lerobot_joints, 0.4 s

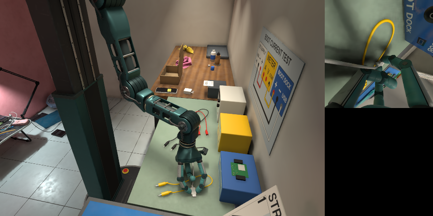R joints 25 9 78 -2 -85 43, 432 -242 9, 26 -62 -74, 28 -68 67, 26, tips 0 29 107, 16 9 153, -13 8 151. Torso joints 773. Base. Camera 447 -690 629, -22 81 -54, 97 25 -2
{"j1.pos": 25.0, "j2.pos": 8.6, "j3.pos": 78.5, "j4.pos": -1.6, "j5.pos": -85.3, "j6.pos": 42.7, "grip.pos": 18, "thumb_x.pos": 0.0, "thumb_y.pos": 29.5, "thumb_z.pos": 106.6, "index_x.pos": 16.2, "index_y.pos": 9.4, "index_z.pos": 153.0, "middle_x.pos": -13.5, "middle_y.pos": 7.8, "middle_z.pos": 151.4, "t1.pos": 772.6, "forward.pos": 0.0, "left.pos": 0.0, "turn_left.pos": 0.0}

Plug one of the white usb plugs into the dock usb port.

{"j1.pos": 25.1, "j2.pos": 8.8, "j3.pos": 78.0, "j4.pos": -1.5, "j5.pos": -85.4, "j6.pos": 42.7, "grip.pos": 8, "thumb_x.pos": 0.0, "thumb_y.pos": 29.4, "thumb_z.pos": 106.7, "index_x.pos": 13.4, "index_y.pos": 3.2, "index_z.pos": 151.0, "middle_x.pos": -8.7, "middle_y.pos": 4.9, "middle_z.pos": 149.5, "t1.pos": 772.4, "forward.pos": 0.0, "left.pos": 0.0, "turn_left.pos": 0.0}
